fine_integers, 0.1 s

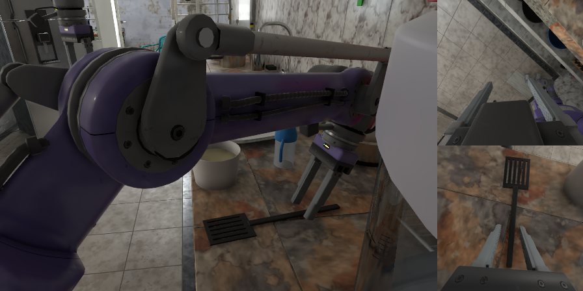R 537 -244 27, -31 23 -92, 59 80 0, 40. L 458 365 211, 0 0 -100, 0 -100 0, 80. Camera 74 -408 383, 70 57 -43, 63 -78 -2
53660,-24363,2715,-8656,-26263,-1741,3992,45828,36476,21056,-31416,-1,-1,8000

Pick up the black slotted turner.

54180,-24514,2599,-8656,-26263,-1741,3992,45832,36457,21047,-31415,0,0,8000
